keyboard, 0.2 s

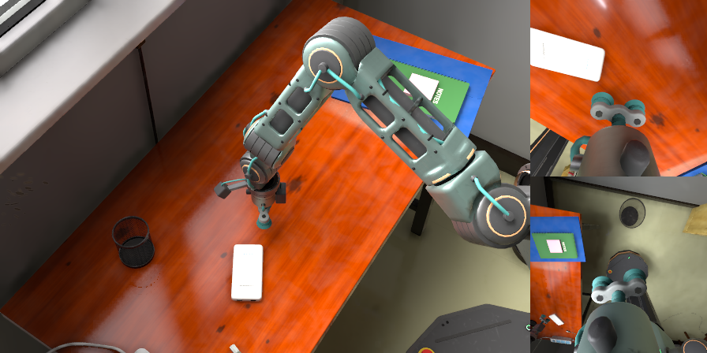R 719 1000 1143, -1 100 0, 99 1 -17, 40. L -19 1341 859, 1 100 0, 1 0 100, 40. Camera 1414, -1 81 58, 100 1 0

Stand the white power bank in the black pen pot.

L> a21 f5 s20
